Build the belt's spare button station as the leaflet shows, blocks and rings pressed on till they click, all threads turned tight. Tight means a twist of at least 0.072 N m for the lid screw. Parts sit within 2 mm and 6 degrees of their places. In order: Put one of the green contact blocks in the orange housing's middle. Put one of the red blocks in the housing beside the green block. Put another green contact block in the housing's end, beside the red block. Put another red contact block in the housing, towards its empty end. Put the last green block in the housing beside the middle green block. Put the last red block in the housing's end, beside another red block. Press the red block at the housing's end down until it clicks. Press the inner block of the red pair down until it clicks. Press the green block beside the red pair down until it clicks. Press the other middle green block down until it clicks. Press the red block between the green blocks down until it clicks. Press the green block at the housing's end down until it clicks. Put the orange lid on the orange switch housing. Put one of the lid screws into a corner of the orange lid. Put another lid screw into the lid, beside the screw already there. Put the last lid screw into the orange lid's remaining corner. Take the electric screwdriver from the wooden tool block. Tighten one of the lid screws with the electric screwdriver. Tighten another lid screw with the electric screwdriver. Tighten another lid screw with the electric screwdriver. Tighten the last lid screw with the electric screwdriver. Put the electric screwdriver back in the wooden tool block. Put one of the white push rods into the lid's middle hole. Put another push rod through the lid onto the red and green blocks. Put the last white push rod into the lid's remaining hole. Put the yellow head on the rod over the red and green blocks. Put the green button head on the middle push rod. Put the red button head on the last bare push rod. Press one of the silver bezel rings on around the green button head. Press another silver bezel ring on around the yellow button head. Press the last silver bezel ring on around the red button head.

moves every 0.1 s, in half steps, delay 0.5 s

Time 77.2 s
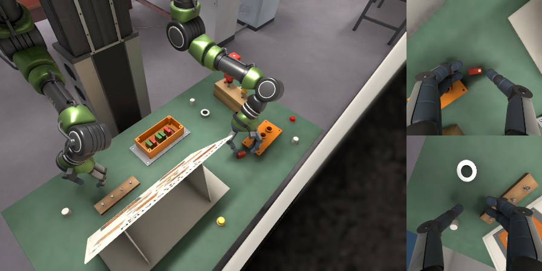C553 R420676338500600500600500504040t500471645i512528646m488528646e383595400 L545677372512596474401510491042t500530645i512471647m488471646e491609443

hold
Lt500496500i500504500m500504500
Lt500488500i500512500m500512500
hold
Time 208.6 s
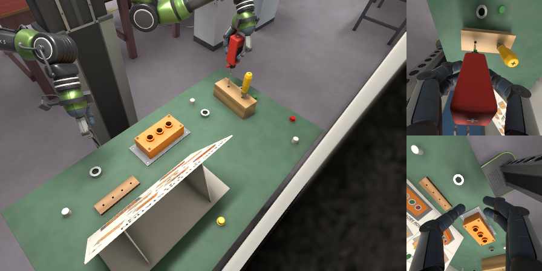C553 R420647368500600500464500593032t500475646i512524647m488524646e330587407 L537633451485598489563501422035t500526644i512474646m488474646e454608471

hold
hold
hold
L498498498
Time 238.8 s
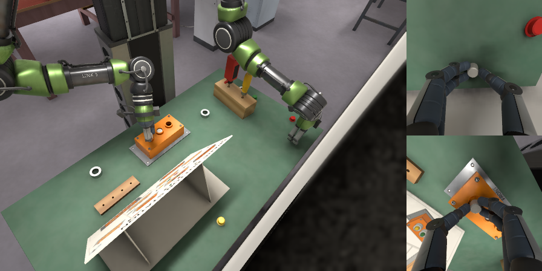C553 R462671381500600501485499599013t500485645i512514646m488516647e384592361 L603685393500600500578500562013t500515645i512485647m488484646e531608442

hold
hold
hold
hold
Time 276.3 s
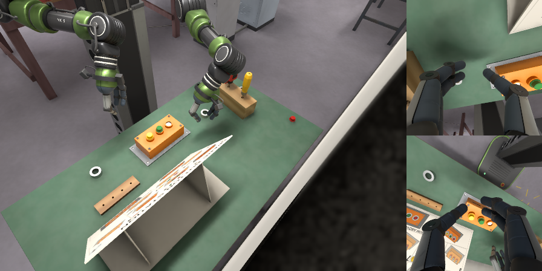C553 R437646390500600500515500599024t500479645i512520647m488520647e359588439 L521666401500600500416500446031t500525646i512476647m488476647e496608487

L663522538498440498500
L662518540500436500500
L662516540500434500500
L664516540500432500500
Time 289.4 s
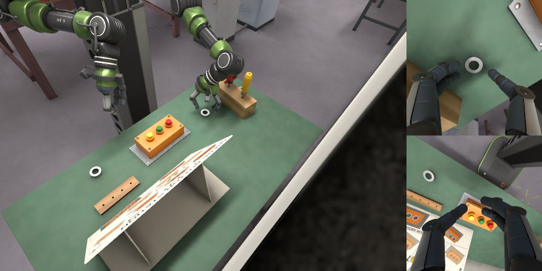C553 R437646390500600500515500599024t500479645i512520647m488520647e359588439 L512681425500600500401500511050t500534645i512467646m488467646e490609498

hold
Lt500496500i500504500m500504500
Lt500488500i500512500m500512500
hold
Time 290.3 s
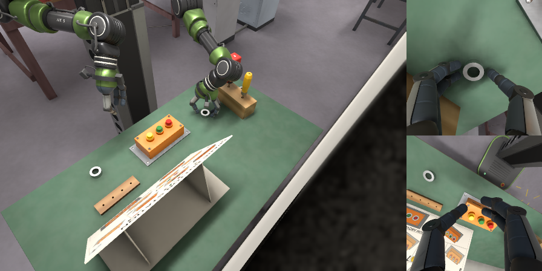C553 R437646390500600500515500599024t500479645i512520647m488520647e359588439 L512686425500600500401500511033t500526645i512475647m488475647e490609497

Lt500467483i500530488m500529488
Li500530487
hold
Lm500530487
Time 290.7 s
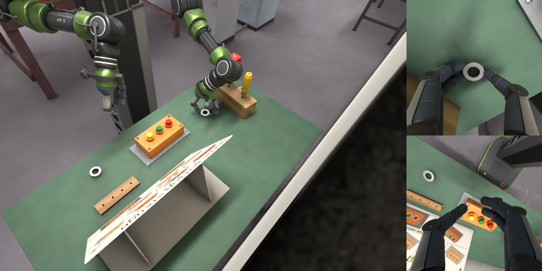C553 R437646390500600500515500599024t500479645i512520647m488520647e359588439 L512686425500600500401500511028t500523645i512477646m488477646e490609497

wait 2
R499504494500506500500t500491500i500509500m500508500 L500488502
R498514480500518502500t500487500i500513500m500513500 L500474500
R494540446498550504500 L493454495500502500500
R488568411495582509500 L480444484500504500500
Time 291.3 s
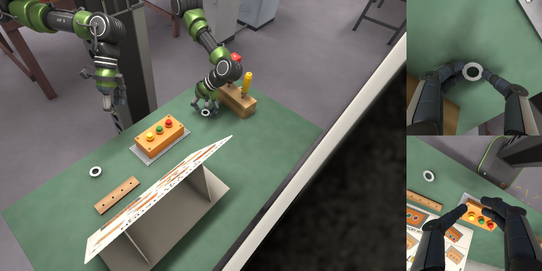C553 R437646390500600500515500599024t500479645i512520647m488520647e359588439 L512686425500600500401500511027t500521644i512476646m488477646e490609497

R485592383494606515500 L451446461500512498500
R482604373494616521500 L422452436500518498500
R470600375498620518500 L400444417498520498500
R448590383499618512500 L389434406498516498500
R416572403495614493500 L384430404498514498500
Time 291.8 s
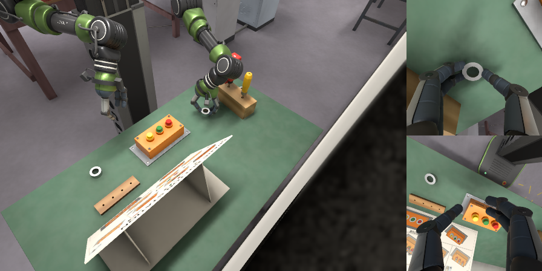C553 R436650385499600500532501595047t500467645i512531647m488531647e371594445 L511681425500600500401500512027t500521644i512476646m488477646e490609498

R395558429488602479500 L383438407498512500500
R417542463488568479500 L381454411498520498500
R456528489491532489500 L384470417498526498500
R490514501 L406484434500530496500
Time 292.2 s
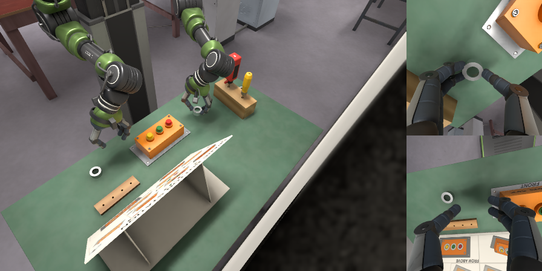C553 R432668364489599502584508553050t500466645i512533647m488533647e400606436 L499672414502600500402502521027t500521644i512476646m488477646e491609492

L437496457500526498500
L470512481
R502500502500498500500 L492524499
L503520506
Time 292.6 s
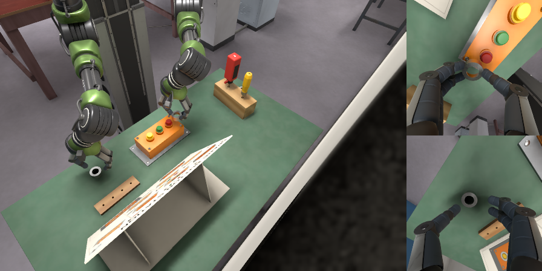C553 R418678352500600501600500502050t500466645i512533647m488533647e409608433 L479662397504600499405504531027t500521644i512476646m488477646e490606477

hold
L502502504
hold
hold
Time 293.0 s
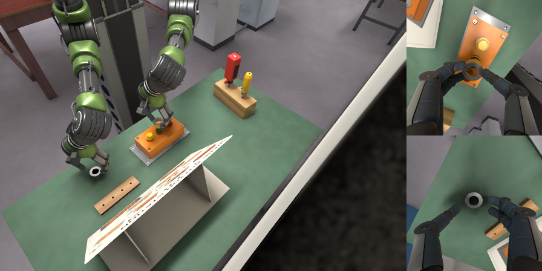C553 R418679352500600500600500501050t500466645i512533647m488533647e409608433 L468663389505600498410505543027t500521644i512476646m488477646e488604469

R500498502
hold
Lt500469484i500531486
hold
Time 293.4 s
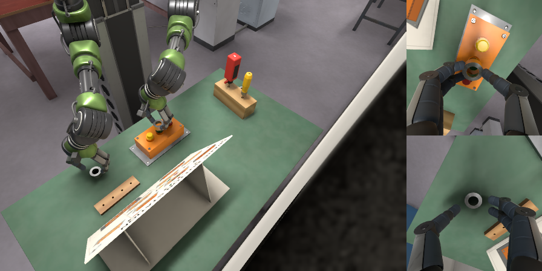C553 R418679352500600500600500502050t500466645i512533647m488533647e409608433 L469665390505600498410505543027t500521644i512476646m488477646e488604470

hold
hold
hold
R498498502
hold
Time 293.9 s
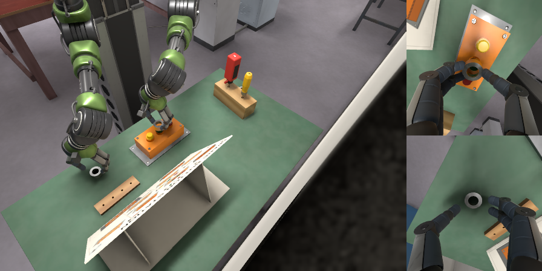C553 R418679352500600500600500502050t500466645i512533647m488533647e409608433 L469665390505600498410505543027t500521644i512477646m488477646e488604470

hold
R498498504
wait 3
R498504502 L498508504500498500500
R496510504 L498518504
R496526504 L498526504
R496538504498500502500 L500526504
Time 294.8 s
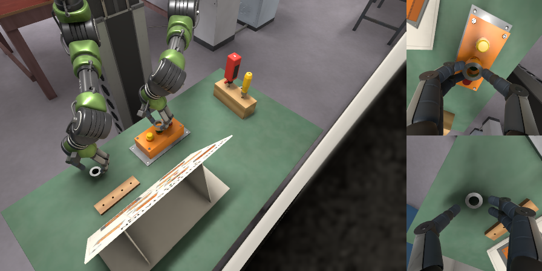C553 R417679352500600500600500502050t500466645i512533647m488533647e409607433 L469665390505600498410505543027t500521644i512477646m488477646e488604470

R498538504 L500524502
R500526502 L500522502
R500512502500500500500
hold
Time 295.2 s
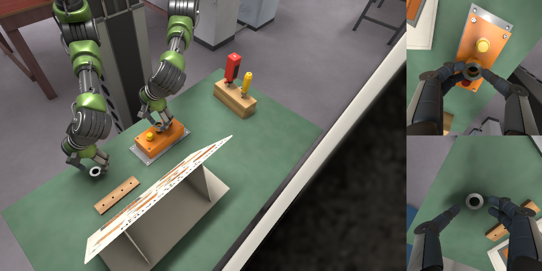C553 R417682352500600500600500502050t500466645i512533647m488533647e409607433 L468668390505600498410505543027t500521644i512477646m488477646e488604470

Lt500469485
hold
Rt500508500i500491500m500491500
Rt500512500i500488500m500488500
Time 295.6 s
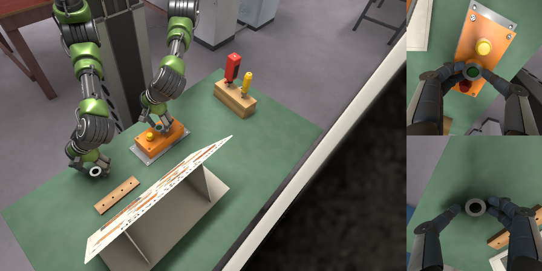C553 R417687352500600500600500502050t500466645i512533647m488533647e409608432 L468671390505600498410505543027t500521644i512477646m488477646e488604469

Rt500512500i500488500m500488500
Rt500504499i500497499m500497499
Rt500515494i500489496m500489496
Rt500528487i500478492m500478492
Rt500535481i500472488m500472488
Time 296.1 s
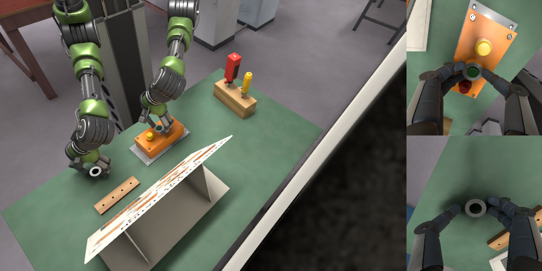C553 R417687352500600500600500502043t500470646i512529647m488530647e409608432 L468671390505600498410505543027t500521644i512477646m488477646e488604469

Rt500532483i500471488m500472488
Rt500532484i500470488m500471488
Ri500470487
hold
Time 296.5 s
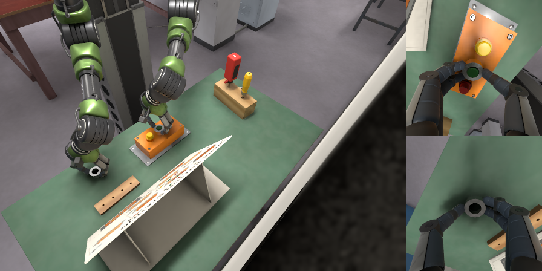C553 R417687352500600500600500502029t500477644i512523646m488524646e409608432 L468671390505600498410505543027t500521644i512477646m488477646e488604469

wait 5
L500508504
L501514506
L501520508
L501522510
L501526512
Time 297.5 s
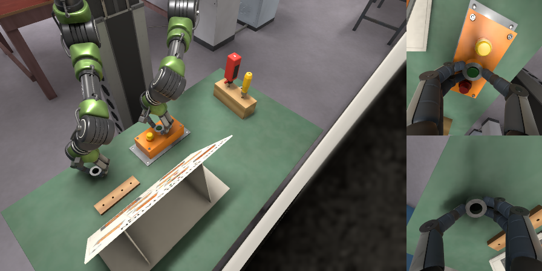C553 R417687352500600500600500502028t500479643i512524646m488523646e409608432 L468671390505600498410505543027t500521644i512477646m488477646e488604469

L504532514
Lt500467482i500529488m500528488
hold
hold
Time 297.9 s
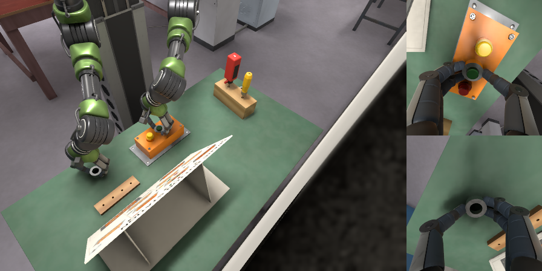C553 R417687353500600500600500502028t500479643i512524646m488523646e409608432 L469673390504600497410505543027t500521644i512477646m488477646e488604469

L503526512
Lt500469484m500529489
Rt500531485
L503520510
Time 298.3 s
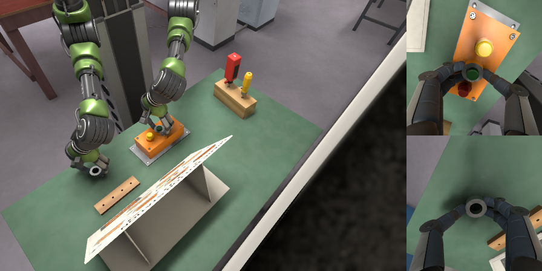C553 R417687353500600500600500502028t500479643i512524646m488523646e409608432 L468674390505600497410506543027t500520643i512476646m488477645e488604470

L503510506
L502502504
L500496502
L500494500
L500494500
hold
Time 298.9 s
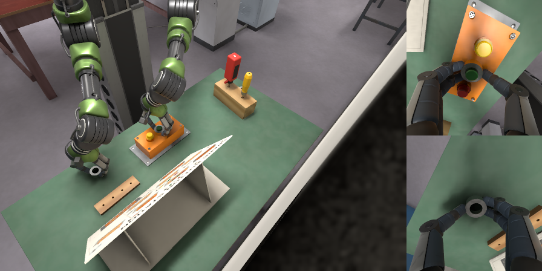C553 R417687353500600500600500502028t500479643i512523646m488523646e409608432 L468674391505600497410506543027t500520642i512475646m488477645e488604470

hold
Lt500483494i500516496m500515496
Lt500499500i500501500m500501500
Lt500501500i500499500m500499500
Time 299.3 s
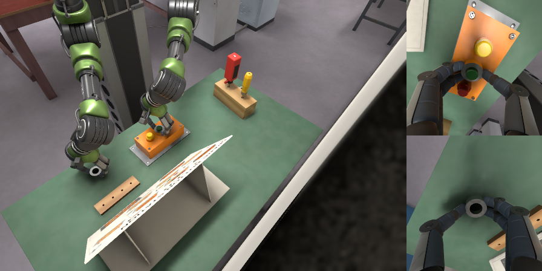C553 R417687352500600500600500502028t500479643i512523646m488523646e409608432 L468673390505600498410505543027t500520643i512475646m488477646e488604469

Lt500502500i500497500m500498500
Lt500502499m500498499
hold
Rt500530486i500469486m500470487
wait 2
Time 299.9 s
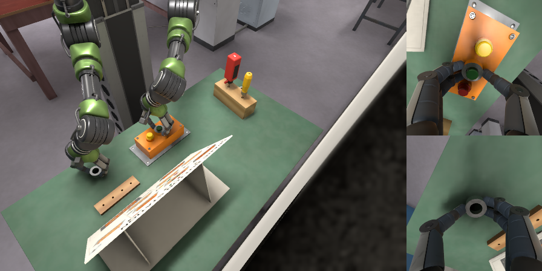C553 R417687352500600500600500502028t500479643i512523646m488523646e409608432 L469673390505600498410505543032t500523644i512473647m488474647e488604469

hold
hold
hold
L500492504
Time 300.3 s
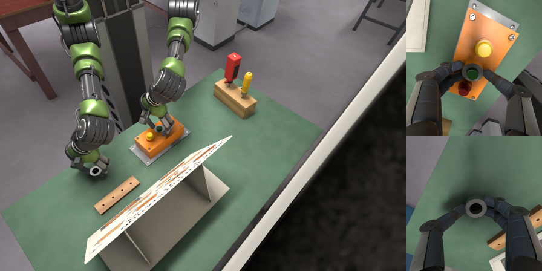C553 R417687352500600500600500502028t500478644i512523646m488523646e409608432 L468673390505600498410505543035t500525643i512472647m488473646e488604469

L500480504
R498492502 L500460504t500506502i500496500m500495501
R498480502 L502436504t500508502m500494501
R504462504500496500500 L523436507496490504500t500508502i500496500
R517446506502488502500 L558458516495476509500
R550442514504464504500 L602478527493460513500
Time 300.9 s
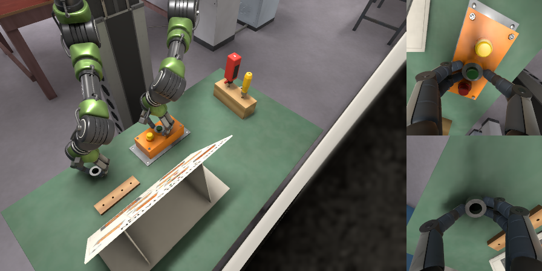C553 R417687352500600500600500502028t500478644i512523646m488523646e409608432 L468672390505600498410505543035t500524643i512472647m488473646e488604469

R592448528509430507500 L641476536492444517500
R616454547511402505500 L662476540496428517500t500501501
R618450563508386501500 L667486537503416510500
R602450569506382495500 L663500534514412500500
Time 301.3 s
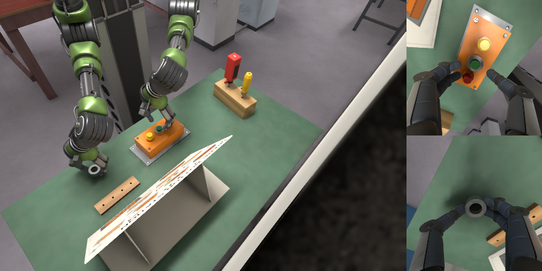C553 R418681353500600500600500504028t500478644i512523646m488523646e409607433 L472662391503600497407504538047t500532645i512468647m488468647e489605473

R582454569503382492500 L659508532519412494500
R565464561505384489500 L657506536518420496500
R558472552505386491500 L658496544510434503500
R560476548507384491500 L657488555501444510500
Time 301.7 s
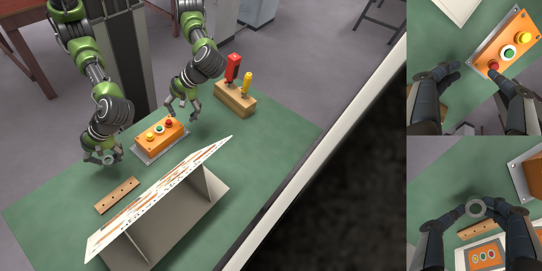C553 R437671361495600504581502559028t500478644i512523646m488523646e402607435 L501659397495600494400495493049t500534646i512467647m488467647e494608483

R564478547507382491500 L656482563498448514500
R564478551505388491500 L651482573496448517500
R560480553501400492500 L646484584496446519500
R545492543501426494500 L636492599498442518500
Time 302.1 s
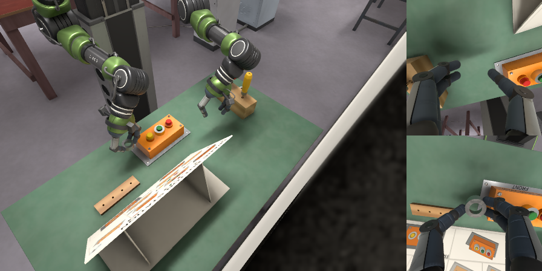C553 R448666370496600504533498594028t500478644i512523646m488523646e389603438 L525660403496600502412497453049t500534646i512467647m488467647e498607484

R523512526502462496500 L618502613502438516500
R505522509 L585520625505434509500
R498518502500500498500 L547538631510430501500
R496506500500502498500 L504558636515430492500
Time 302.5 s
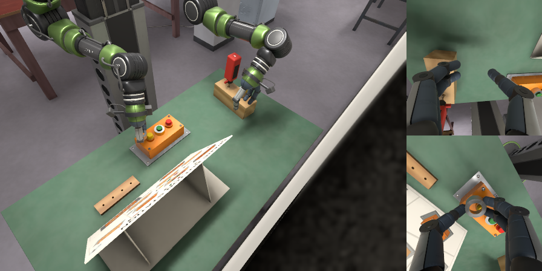C553 R460662379497600504461495592028t500478644i512523646m488523646e382601438 L555656416484599495435486425049t500534646i512467647m488467647e506607485

L464574639520428484500
L437582632522432477500
L423580620521438473500
L436566588515454476500
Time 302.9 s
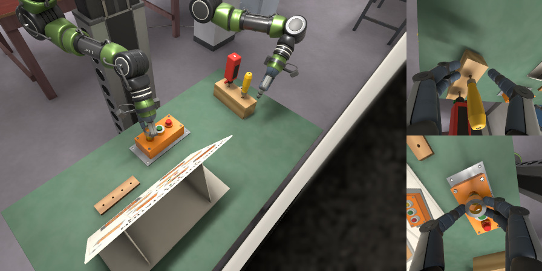C553 R462665381497600504452495588028t500478644i512523646m488523646e381601437 L569660438481598491471486405049t500534646i512467647m488467647e506607491

L461546547
L486528516
hold
L502506500
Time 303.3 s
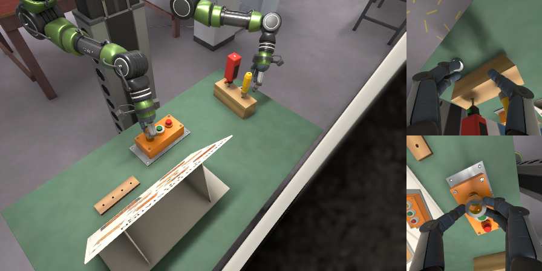C553 R462665381498600504452495588028t500478644i512523646m488523646e381600438 L560674460495600497509498400049t500534646i512467647m488467647e482609500

R500500500
hold
R498500500
hold
